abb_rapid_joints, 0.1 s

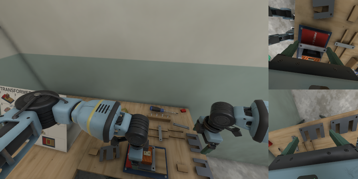R joints 119 66 -118 118 82 -70 -27, 409 -334 60, 0 -1 -100, -99 17 0, 106. L joints 106 12 -101 112 78 -81 3, 347 -11 67, 1 0 -100, 99 -15 1, 95. Torso joints 440. Head 0 38. Camera 181 0 565, 79 0 -62, 0 -100 0
T_ROB_R: MoveAbsJ [119.1,65.6,-117.5,118.2,81.6,-70.1,-27.1], vmax, fine, tool0;
T_ROB_R: g_MoveTo 106.0;
T_ROB_L: MoveAbsJ [105.7,11.6,-101.1,112.4,78.4,-81.4,3.5], vmax, fine, tool0;
T_ROB_L: g_MoveTo 95.0;
Set_torso [440.0];
Set_head [0.0,38.1];

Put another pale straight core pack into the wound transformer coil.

T_ROB_R: MoveAbsJ [117.6,64.7,-117.7,116.8,80.8,-68.8,-27.7], vmax, fine, tool0;
T_ROB_L: MoveAbsJ [105.1,10.7,-101.6,111.3,77.8,-81.0,3.0], vmax, fine, tool0;
T_ROB_L: g_MoveTo 85.4;
